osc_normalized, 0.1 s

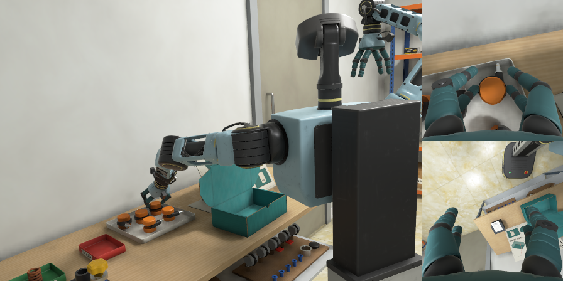R 284 -380 540, 0 0 -100, 0 100 0, 112, tips 19 -66 131, 19 66 131, -19 66 131, -19 -66 131. L 736 361 63, 69 13 -71, 18 -98 0, 48, tips 19 32 131, 19 -33 131, -19 -33 131, -19 32 131. Base. Camera -727 651 607, 91 -36 -20, -38 -92 -7

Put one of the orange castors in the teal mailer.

[0.000, 0.000, 0.000, 0.000, 0.000, 0.000, -1.00, 0.000, 0.000, 0.000, 0.000, 0.000, 0.000, 0.000, 0.000, 0.000, 0.000, 0.000, 0.000, 0.000, 0.000, 0.000, 0.000, 0.000, 0.000, 0.46, 0.000, -0.046, -0.009, 0.000, 0.065, -0.016, 0.000, 0.067, -0.016, 0.000, -0.067, -0.016, 0.000, 0.000, 0.000]
